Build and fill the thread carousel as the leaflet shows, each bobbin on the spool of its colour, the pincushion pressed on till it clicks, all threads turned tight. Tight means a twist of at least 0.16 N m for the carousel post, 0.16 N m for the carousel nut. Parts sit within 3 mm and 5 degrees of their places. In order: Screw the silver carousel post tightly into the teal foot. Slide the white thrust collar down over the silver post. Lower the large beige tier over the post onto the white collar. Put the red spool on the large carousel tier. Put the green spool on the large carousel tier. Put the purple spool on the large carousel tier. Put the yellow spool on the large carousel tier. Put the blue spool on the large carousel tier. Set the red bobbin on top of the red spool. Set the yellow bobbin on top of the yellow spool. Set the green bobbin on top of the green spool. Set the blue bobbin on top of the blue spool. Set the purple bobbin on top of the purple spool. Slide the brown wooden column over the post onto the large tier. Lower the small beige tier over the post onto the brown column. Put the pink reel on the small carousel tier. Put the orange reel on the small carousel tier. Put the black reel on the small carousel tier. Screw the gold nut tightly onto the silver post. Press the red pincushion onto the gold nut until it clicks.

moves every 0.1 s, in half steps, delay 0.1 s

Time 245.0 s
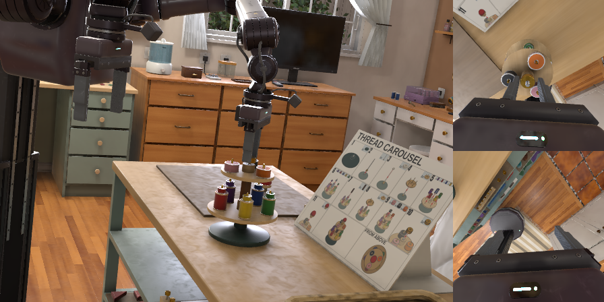C512 R455551525499600500468500405110e376464522 L526585625500600500490500401039e503491690

L496500499500390500500
L494500499500388500500e502510500
L494502501502388500500e502508498
L496500499502390500500e501502496
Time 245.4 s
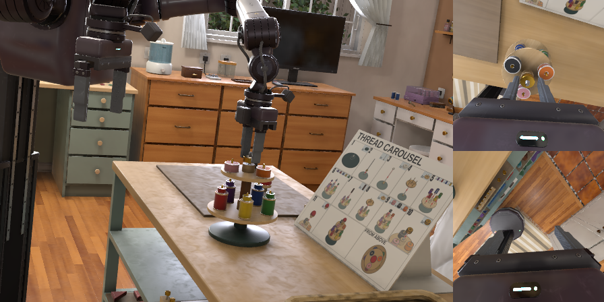C512 R455551525499600500468500405110e376464522 L526585625500600500567500426039e503491690

L494502499500388500500
L495502497500388500500e502508502
L494502499500390500500e502506502
L496500499500390500500e500500498
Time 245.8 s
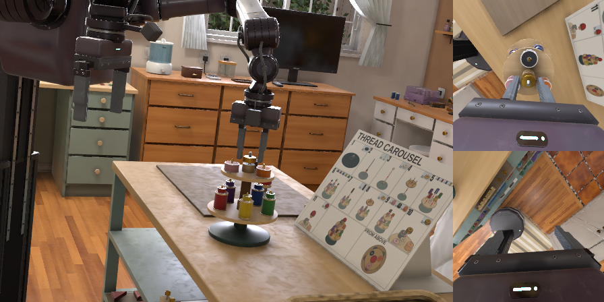C512 R455551525499600500468500405110e376464522 L527585625500600500600500501039e503491691

L494502501502388500500
L495500497500388500500e502510500
L494502499500396500462e500502500
L496500499500436500500
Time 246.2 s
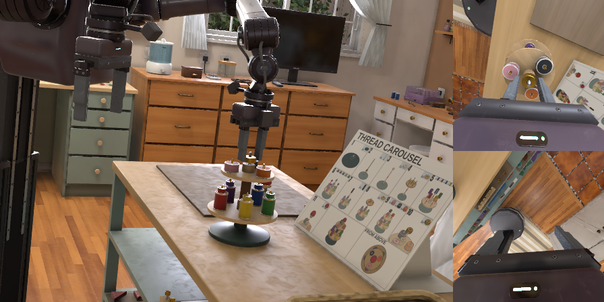C512 R455551525499600500468500405110e376464522 L526585625500600499566500575039e503491691

hold
hold
hold
hold
hold
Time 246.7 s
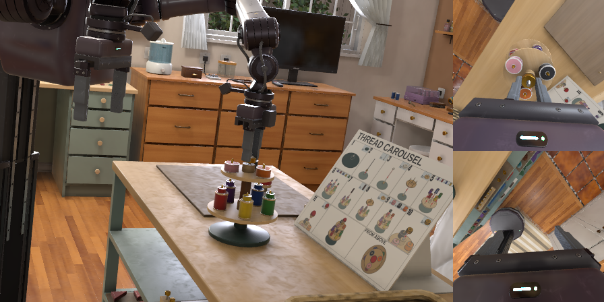C512 R455551525499600500468500405110e376464522 L526585626500600499551501586028e503491691

hold
L495502497500546500500
L495502497500590500500e498486491
L495502497500606500500
R489500492 L494502499500608500500
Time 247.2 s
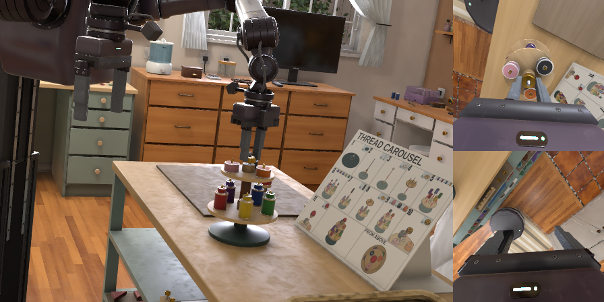C512 R455551525499600500468500405110e376463522 L526585625500600499588501547028e502487690

L494502499500608500500e494482489
L494502499500610500500
L494502499500610500500
L496502499500608500500e500498492
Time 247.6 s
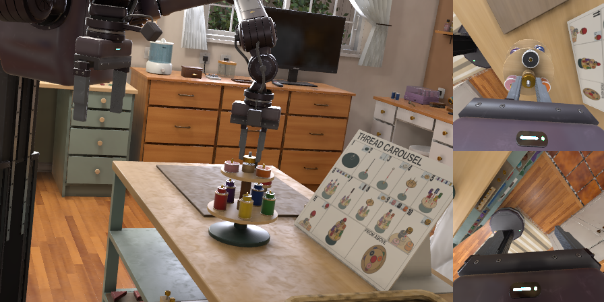C512 R454551525499600500468500405110e375464522 L526585626500600500594500467028e501482688

L496502499500608500500
L496502497500608500500e503508496
L496502497500608500500e504512499
L496502497500608500500e506512501
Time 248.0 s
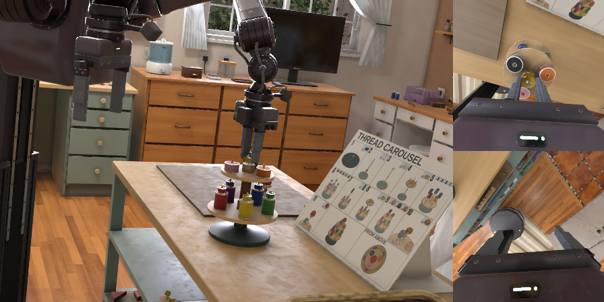C512 R454551525499600500468500405110e375464522 L526585626500600500540500408028e500481687

L496502497500608500500e506514501
L496502497500608500500
L496502497500610500500e502506500
L496502497500610500500e504510501
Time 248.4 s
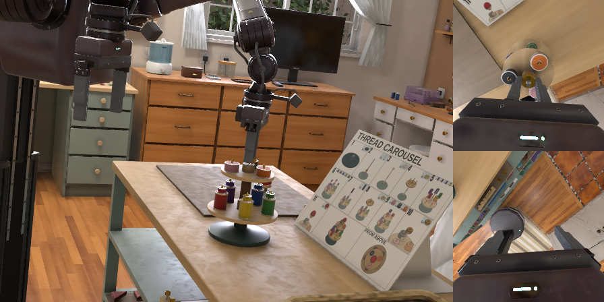C512 R454551525499600500468500405110e376464522 L526585626500600500460500409028e500481686

L496502497500608500500e505514503
L496502497500608500500e505512503
L496502497500608500500e505512503
L496502497500608500500e505514503
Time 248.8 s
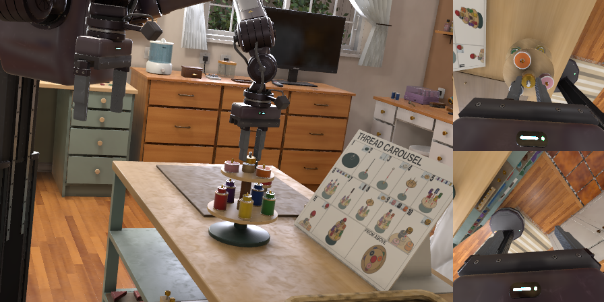C512 R455551525499600500468500405110e376463522 L526585626500600500406500467028e500481687

L495502497500610500500
L495502497500608500500e502508500
L495502497500610500500e504512501
L495502497500610502500e505516503
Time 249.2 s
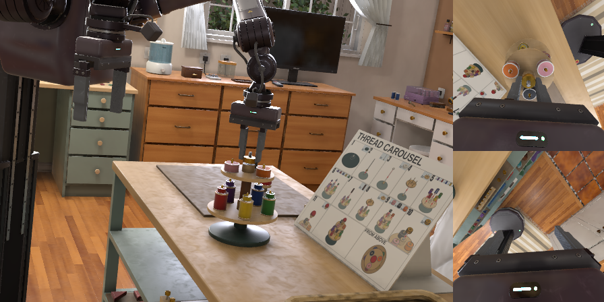C512 R455551525499600500468500405110e376464522 L526585626501600500412501547028e500481687

L495502497500608500500
L495502497500600500510
L495502497502564500500
hold
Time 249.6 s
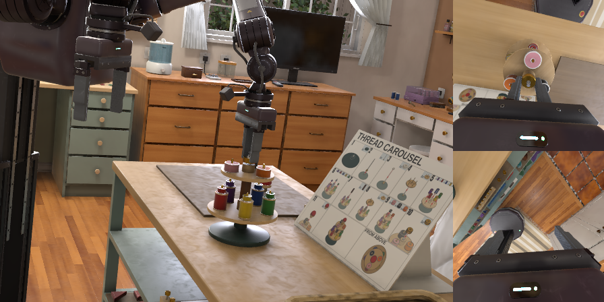C512 R454551525499600500468500405110e375464522 L526585626501600500462500592028e499478686

hold
hold
hold
L496500499500500500500
L496500499500492500500
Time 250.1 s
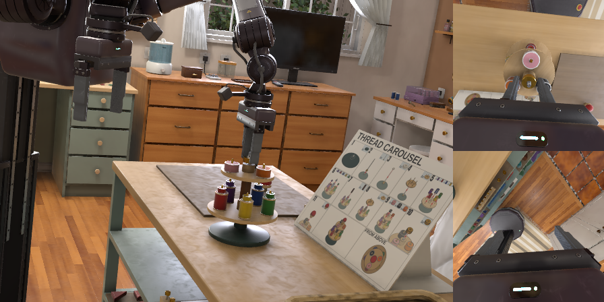C512 R455551525499600500468500405110e375464522 L526585625500600500463500593038e499478685

L495502497500454500500
L495502497500414500500
L494502499500394500500
L496502499500392500500
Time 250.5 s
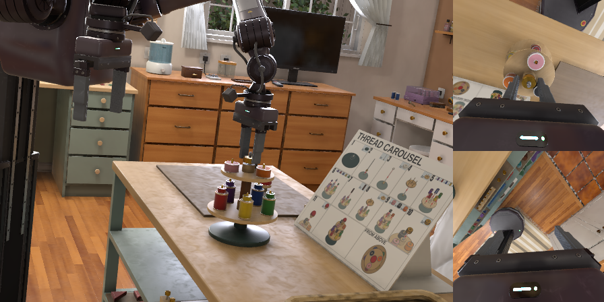C512 R454551525499600500468500405110e375464522 L526585625500600500427500568038e501483688

L494502499500392500500
L494500499500390500500
L495500497500390500500
L495502497500392500500
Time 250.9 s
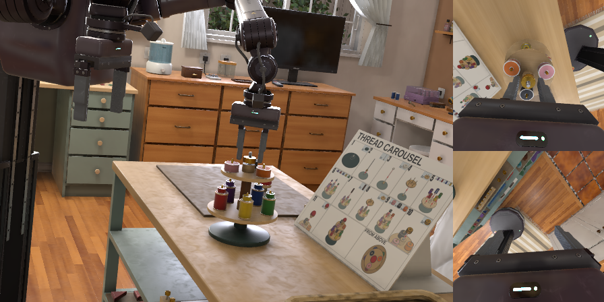C512 R455551525499600500468500405110e375464522 L526585626500600500400500492038e503489690

L496502499502392500500e505522503
L496502499502392500500e503508496
L495500497500392498500
L495500497500392498500e502506502
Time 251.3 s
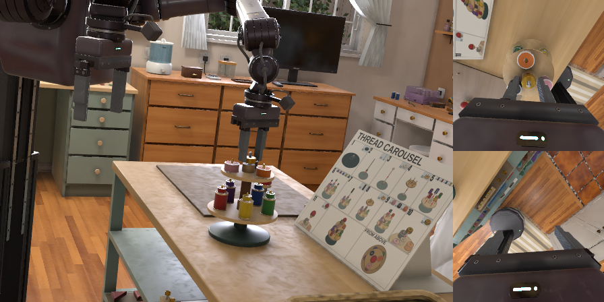C512 R455551525499600500468500405110e375464522 L527585626500600500438500422038e503492691

L494502499500390500500e500504498
L496500497500390500500e499496496
L494502499502390500500
L495500497500392500500e502508498
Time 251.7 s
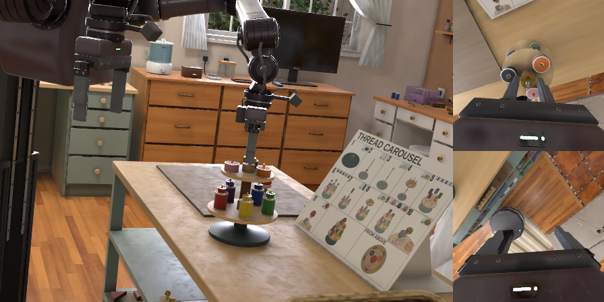C512 R454551525499600500468500405110e375464522 L526585626500600500516500401038e503491690

L494502499500392500500e502506502
L496500499500392500500e502506502
L494502499500390500500e502508500
L494502499502390500500
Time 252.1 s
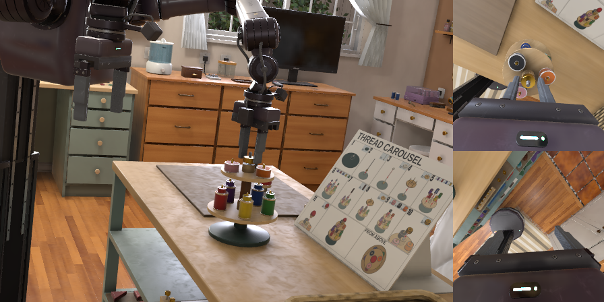C512 R455551525499600500468500405110e375464522 L526585626500600500583500445038e503491691

L495500497502392500500e502508498
L494502499500392500500
L496500497500392500500e500502500
L496502499500392500500
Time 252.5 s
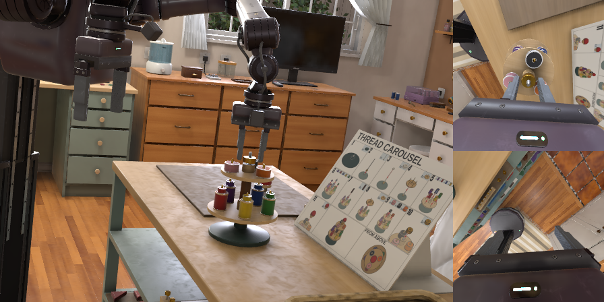C512 R455551525499600500468500405110e375464522 L526585625500600500597501524038e503491691

L496498497500392498500e500500498
L494502501502398500462
L495500497500436500500e502508500
L494504499
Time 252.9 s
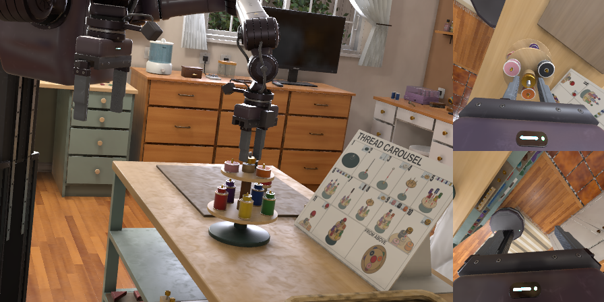C512 R454551525499600500468500405110e375464522 L526585626500600500554500584038e503492691

hold
L495500497500500500500
hold
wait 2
L495500497500546500500
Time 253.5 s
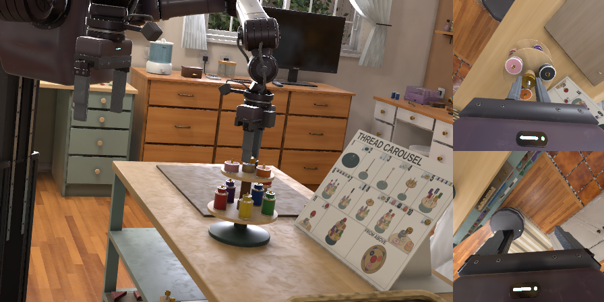C512 R455551525499600500468500405110e375464522 L526585626500600500551500586027e503491691

L495500497500592500500
L495500497500608500500e496480491
L495500497500608500500
L495500497500608500500
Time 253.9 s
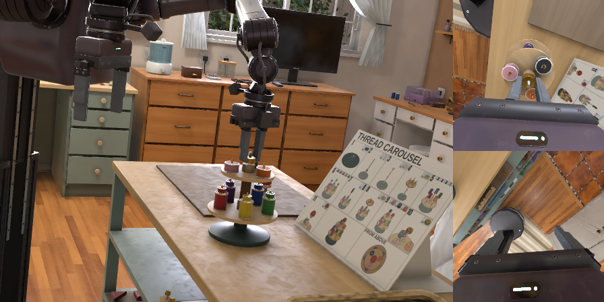C512 R455551525499600500468500405110e375464522 L526585626500600500593500538027e502487689

L495500497500608500500e495482487
L495500497500610500500
L495500497500610500500
L495500497500608500500e499500494
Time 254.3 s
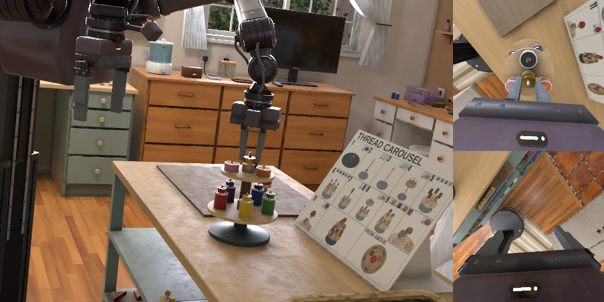C512 R455551525499600500468500405110e375464522 L526586626500600500591500458027e500481687

L495500497500608500500e504512499
L496500499500608500500
L496500499500608500500e504510501
L495500497500608500500e506514501
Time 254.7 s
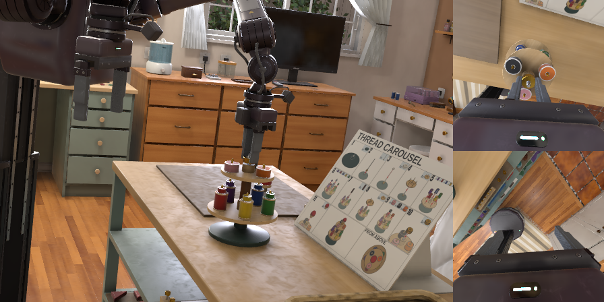C512 R455551525499600500468500405110e375464522 L526586626500600500530500405027e500481687

L495500497500608500500e506514501
L496500497500608500500
L496500497500610500500e502508498
L495500497500610500500e505516503
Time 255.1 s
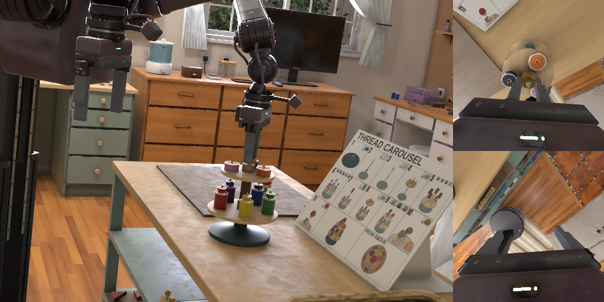C512 R455551525499600500468500405110e375464522 L526586626500600500451500413027e500481686

L495500497500608500500e504512501
L496500497500608500500e504512501
L496500497500608500500
L495500497500608500500e504510501
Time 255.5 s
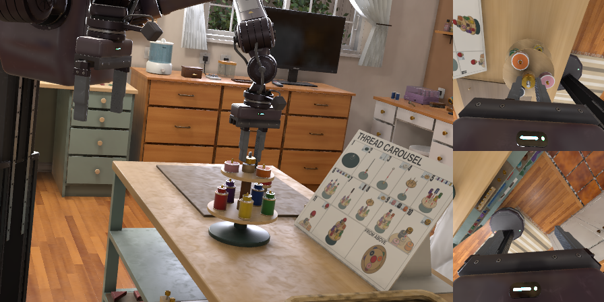C512 R455551525499600500468500405110e375464522 L526586626500600500403500477027e500481686

L495500497500608500500e505512503
L496500497500608500500e505512503
L495500497500610500500
L495500497500610500500
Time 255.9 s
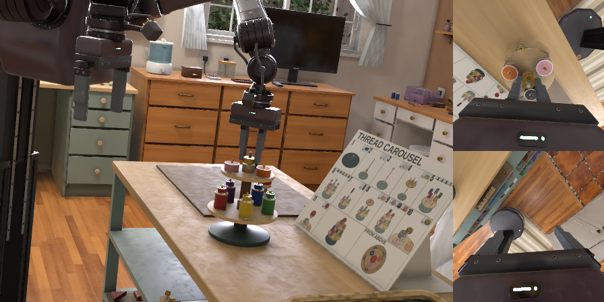C512 R455551525499600500468500405110e375464522 L526586626500600500417500556027e500480686

L495500497500600500511
L495500497500562500500
L496500497500522500500
hold
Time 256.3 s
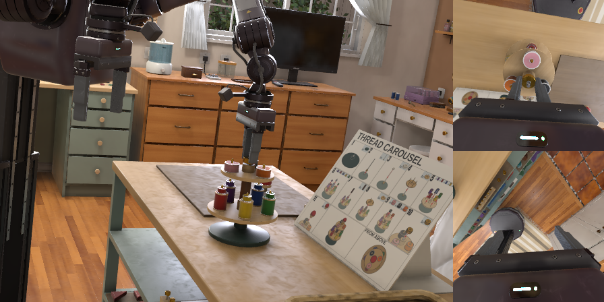C512 R455551525499600500468500405110e375464522 L526586626500600500462500593027e499477685

hold
L494502499
hold
hold
hold
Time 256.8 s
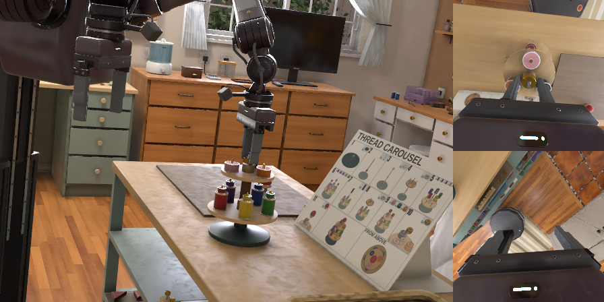C512 R454551525499600500468500405110e375464522 L526586625500600500462501593038e499477685

L496502499500450500500
L496500499500402500500
L494502499500384500500
L494502499500382500500
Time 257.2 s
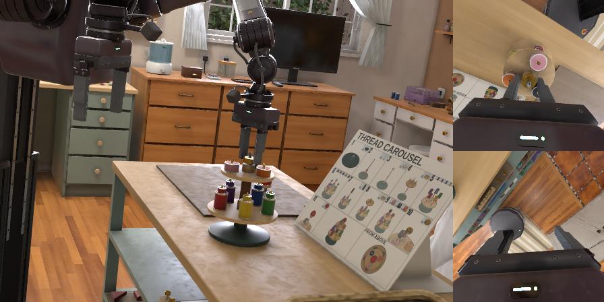C512 R454551525499600500468500405110e375464522 L526586625501600499418501557038e501482687

L494502499502382500500
L495502497502382500500e509530504
L495502497500382500500
L494500499500382498500
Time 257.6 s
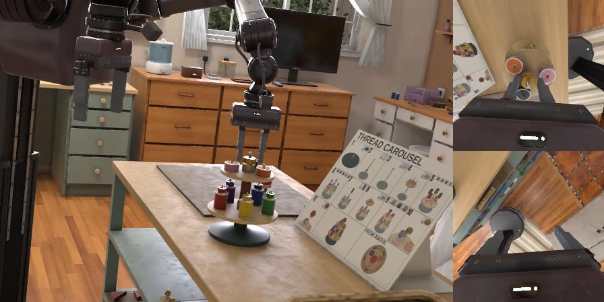C512 R454551525499600500468500405110e375464522 L526586625500600500404500471038e502487689

L494500499500382500500
L496502499500382500500e505522503
L496502499500382500500e502510498
L495500497502384500500e501504496
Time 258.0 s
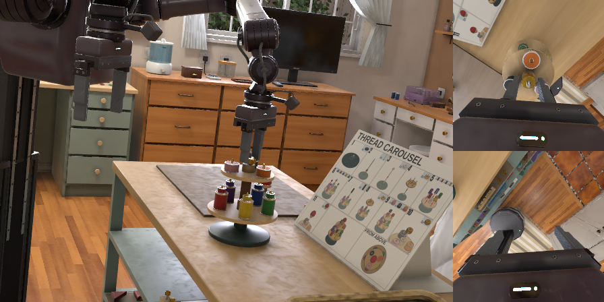C512 R455551525499600500468500405110e375464522 L527586626500600500463500407038e503491691

L493500496500382500500e502508498
L495500497500382498500e502506500
L496502499502382500500e502508500
L496502499500384500500e501504496
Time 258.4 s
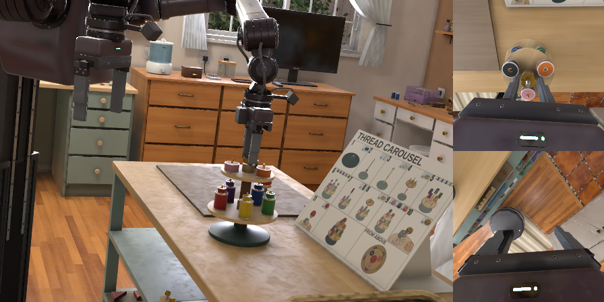C512 R454551525499600500468500405110e375464522 L526586626500600500549500413038e503491690

L494502499500384500500e502508500
L495500497500382500500e502508500
L495500497500382500500e502510500
L495500497502382500500e502508500
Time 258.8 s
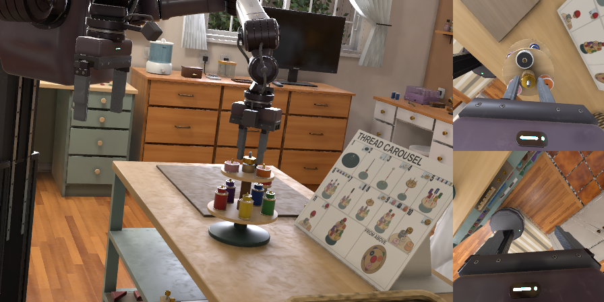C512 R454551525499600500468500405110e375464522 L526586625500600499598500483038e503491691

L494502499502382500500e502508500
L494502499500384500500e502506502
L496502499500382500500e502508502
L496500499500390500462
